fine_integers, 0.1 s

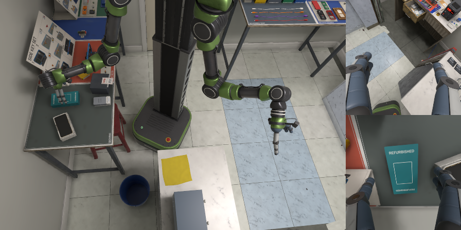R 409 -495 96, 0 0 -100, 81 59 0, 126, tips 0 -73 146, 12 71 147, -12 72 146. L 252 739 346, 20 61 -77, 97 -23 7, 126, tips 0 75 145, 12 -74 147, -12 -74 147. Base. Camera 856 377 1332, -44 -15 -89, -43 90 6
40945,-49539,9610,14270,27971,56,12610,0,-7287,14563,1151,7142,14660,-1151,7155,14645,25207,73861,34582,-20539,-16727,-8092,12610,0,7517,14543,1152,-7408,14653,-1151,-7408,14653,0,0,0

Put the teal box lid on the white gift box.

41722,-50489,6189,14278,27979,50,11823,0,-6860,14552,1151,6642,14660,-1152,6650,14632,25201,73851,34596,-20536,-16719,-8078,12610,0,7519,14542,1152,-7410,14652,-1151,-7410,14652,3,5,-1
